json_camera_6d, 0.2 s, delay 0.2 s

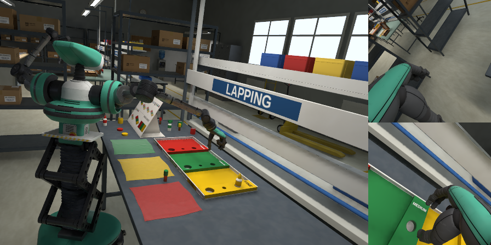R 177 144 1445, -11 95 28, 91 -2 42, 53, tips 15 13 125, 24 80 126, 7 81 125, -10 40 66, -21 39 60. L -881 -442 1848, -11 96 27, -9 27 -96, 96, tips 15 12 123, 21 -106 124, 4 -106 125, -13 -107 122, -28 -104 102. Base. Camera 1491, 11 -96 -27
{"right": {"position": [0.177, 0.144, 1.445], "rotation": [-0.401, -0.306, 0.864, 0.909, -0.015, 0.417], "gripper": 0.053, "thumb": [0.015, 0.013, 0.125], "index": [0.024, 0.080, 0.126], "middle": [0.007, 0.081, 0.125], "ring": [-0.010, 0.040, 0.066], "little": [-0.021, 0.039, 0.060]}, "left": {"position": [-0.881, -0.442, 1.848], "rotation": [0.991, 0.125, -0.055, -0.087, 0.266, -0.960], "gripper": 0.096, "thumb": [0.015, 0.012, 0.123], "index": [0.021, -0.106, 0.124], "middle": [0.004, -0.106, 0.125], "ring": [-0.013, -0.107, 0.122], "little": [-0.028, -0.104, 0.102]}, "base": [0.000, 0.000, 0.000]}

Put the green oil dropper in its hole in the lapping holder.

{"right": {"position": [0.178, 0.145, 1.443], "rotation": [-0.401, -0.308, 0.863, 0.909, -0.015, 0.417], "gripper": 0.053, "thumb": [0.015, 0.013, 0.125], "index": [0.024, 0.080, 0.126], "middle": [0.007, 0.081, 0.125], "ring": [-0.010, 0.040, 0.066], "little": [-0.021, 0.039, 0.059]}, "left": {"position": [-0.880, -0.442, 1.846], "rotation": [0.990, 0.127, -0.055, -0.087, 0.269, -0.959], "gripper": 0.096, "thumb": [0.015, 0.012, 0.123], "index": [0.021, -0.106, 0.124], "middle": [0.004, -0.106, 0.125], "ring": [-0.013, -0.107, 0.122], "little": [-0.028, -0.104, 0.102]}, "base": [0.026, 0.014, 0.001]}
